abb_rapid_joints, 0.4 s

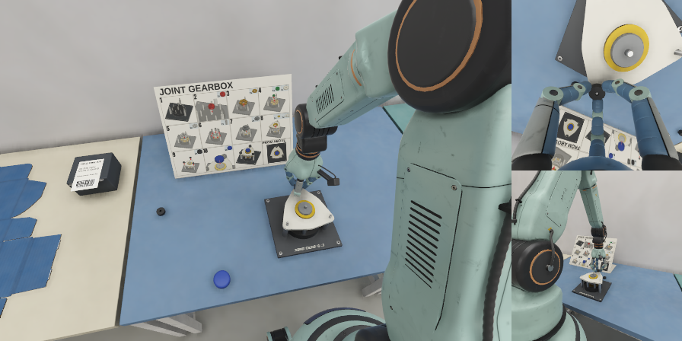R joints 0 22 120 0 33 -92, 408 2 98, -1 0 -100, -4 100 0, 21, tips 0 -18 146, 16 8 146, -15 11 147. Torso joints 306. Base. Camera 43 197 700, 59 -11 -80, -18 -98 0
MoveAbsJ [-0.2,21.7,120.0,-0.1,33.1,-91.7], vmax, fine, tool0;
g_MoveTo 20.5;
Set_thumb [0.0,-17.7,146.5];
Set_index [16.3,8.1,146.1];
Set_middle [-15.5,10.8,146.5];
Set_torso [305.9];
Set_base [0.0,0.0,0.0];

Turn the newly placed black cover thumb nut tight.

MoveAbsJ [-0.1,21.7,120.0,0.4,33.0,-41.7], vmax, fine, tool0;
g_MoveTo 5.7;
Set_thumb [0.0,-7.6,142.0];
Set_index [4.7,2.7,140.4];
Set_middle [-3.1,1.9,140.1];
Set_base [0.2,-0.1,0.0];
